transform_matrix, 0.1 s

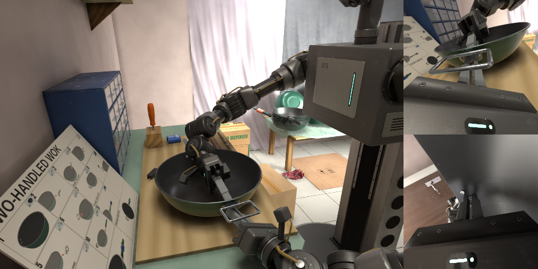R 557 209 75, -17 93 -31, -12 -34 -93, 7. L 553 240 62, 35 -94 2, -82 -32 -47, 7. Base. Camera 701 727 475, -15 -92 -36, -98 18 -5
right matrix: 0.978 -0.119 -0.174 0.557 0.125 -0.337 0.933 0.209 -0.169 -0.934 -0.314 0.075; gripper: 0.007
left matrix: -0.446 -0.825 0.348 0.553 -0.148 -0.315 -0.937 0.240 0.883 -0.470 0.018 0.062; gripper: 0.007
base: 0.000 0.000 0.000

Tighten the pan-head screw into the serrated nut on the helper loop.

right matrix: 0.978 -0.114 -0.172 0.558 0.125 -0.339 0.932 0.209 -0.165 -0.934 -0.318 0.074; gripper: 0.000
left matrix: -0.449 -0.823 0.347 0.553 -0.153 -0.312 -0.938 0.240 0.880 -0.474 0.015 0.062; gripper: 0.022
